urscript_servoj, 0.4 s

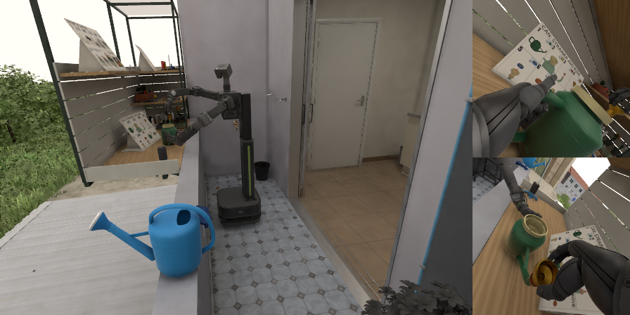R joints 106 33 -102 79 117 -55 -23, 598 -82 232, 0 0 -100, 46 89 0, 43, tips 13 12 105, 21 67 105, 5 68 105, -8 34 52, -18 34 47. L joints 71 52 -109 74 43 46 124, 583 181 99, -4 -100 1, -100 4 -1, 0, tips 57 -79 67, 19 -36 49, 4 -35 44, -10 -35 44, -24 -39 54. Torso joints 787. Base. Camera 263 2242 594, -11 -93 -34, -99 13 -5
servoj([1.8545, 0.5786, -1.7868, 1.3711, 2.0470, -0.9576, -0.3988]) # right
rq_move(120) # right
set_thumb([0.013, 0.012, 0.105]) # right
set_index([0.021, 0.067, 0.105]) # right
set_middle([0.005, 0.068, 0.105]) # right
set_ring([-0.008, 0.034, 0.052]) # right
set_little([-0.018, 0.034, 0.047]) # right
servoj([1.2360, 0.9019, -1.8995, 1.2890, 0.7494, 0.8044, 2.1653]) # left
rq_move(255) # left
set_thumb([0.057, -0.079, 0.067]) # left
set_index([0.019, -0.036, 0.049]) # left
set_middle([0.004, -0.035, 0.044]) # left
set_ring([-0.010, -0.035, 0.044]) # left
set_little([-0.024, -0.039, 0.054]) # left
set_torso([0.787])
set_base([0.000, 0.000, 0.0000])

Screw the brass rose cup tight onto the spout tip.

servoj([2.1813, 0.4332, -2.1901, 1.6281, 1.5419, -0.8671, 1.0815]) # right
rq_move(167) # right
set_thumb([0.016, 0.049, 0.092]) # right
set_index([0.018, 0.048, 0.101]) # right
set_middle([0.004, 0.049, 0.099]) # right
set_ring([-0.008, 0.034, 0.050]) # right
set_little([-0.018, 0.034, 0.045]) # right
servoj([1.2491, 0.9046, -1.9099, 1.2950, 0.7413, 0.7902, 2.1835]) # left
set_thumb([0.054, -0.081, 0.067]) # left
set_index([0.019, -0.038, 0.047]) # left
set_middle([0.004, -0.038, 0.044]) # left
set_ring([-0.010, -0.036, 0.042]) # left
set_little([-0.024, -0.039, 0.052]) # left
set_torso([0.785])
